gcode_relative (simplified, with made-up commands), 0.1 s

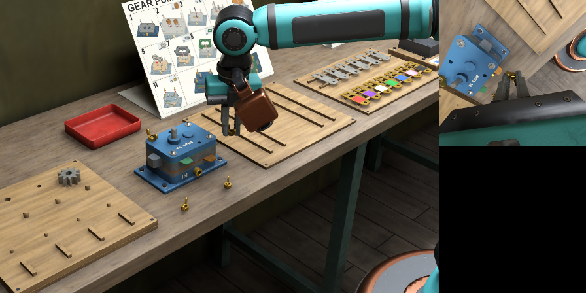R 613 -180 111, 0 0 -100, -99 11 0, 14. Camera 937 951 795, -22 -82 -53, -97 24 3

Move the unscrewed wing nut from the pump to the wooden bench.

G91 G1 X-7.8 Y5.0 Z-15.3 A0.0 B0.1 C-10.8 S0.0
